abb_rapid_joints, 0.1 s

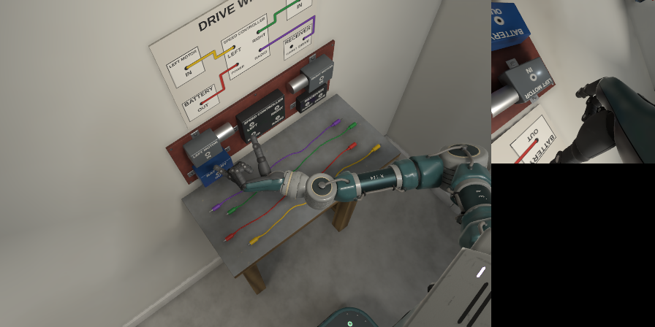R joints 41 45 -66 115 -38 -28 -23, 598 -25 311, 95 -1 30, 10 95 -31, 72, tips 15 -12 123, 16 105 124, 6 44 75, -10 40 66, -21 39 59. Torso joints 866. Base. Camera 180 146 1112, 42 -19 -89, -60 -79 -12
MoveAbsJ [41.5,45.0,-66.4,115.5,-38.4,-28.5,-23.4], vmax, fine, tool0;
g_MoveTo 71.9;
Set_thumb [15.1,-12.3,123.0];
Set_index [15.5,105.5,123.8];
Set_middle [5.9,43.8,74.8];
Set_ring [-10.1,39.8,66.3];
Set_little [-21.1,38.8,59.4];
Set_torso [866.3];
Set_base [0.0,0.0,0.0];

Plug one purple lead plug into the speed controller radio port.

MoveAbsJ [38.1,42.5,-64.9,113.9,-40.9,-29.0,-21.3], vmax, fine, tool0;
g_MoveTo 61.9;
Set_thumb [15.1,-3.3,124.0];
Set_index [15.5,96.5,124.8];
Set_middle [5.9,43.8,74.7];
Set_ring [-10.1,39.9,65.9];
Set_little [-21.6,38.5,59.9];
Set_base [0.1,0.1,0.0];
